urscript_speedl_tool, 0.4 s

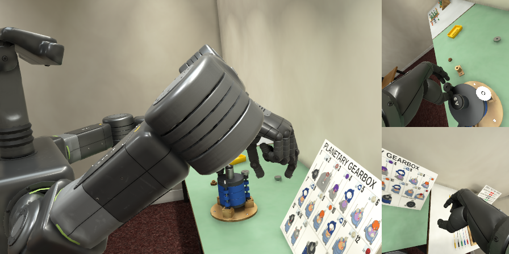R 119 275 693, 0 100 0, 94 0 -33, 21, tips 15 22 124, 15 72 126, 6 44 74, -10 40 66, -22 39 59. L 39 488 1303, 1 100 0, 20 0 -98, 28, tips 15 -25 124, 24 -68 126, 6 -67 125, -10 -41 60, -21 -40 54. Base. Camera 628, -3 24 97, 99 12 0

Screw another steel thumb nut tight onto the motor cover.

speedl(in_tool([0.000, 0.001, 0.000, 0.00, 0.00, 0.00]), a=5) # right
rq_move(198) # right
set_thumb([0.000, 0.000, 0.000]) # right
set_index([0.000, 0.000, 0.000]) # right
set_middle([0.000, 0.000, 0.000]) # right
set_ring([0.000, 0.000, 0.000]) # right
set_little([0.000, 0.000, 0.000]) # right
speedl(in_tool([0.000, 0.001, 0.000, 0.00, 0.00, -1.22]), a=5) # left
rq_move(186) # left
set_thumb([0.000, 0.000, 0.000]) # left
set_index([0.000, 0.000, 0.000]) # left
set_middle([0.000, 0.000, 0.000]) # left
set_ring([0.000, 0.000, 0.003]) # left
set_little([0.001, 0.001, 0.004]) # left
set_base([0.000, 0.000, 0.000])
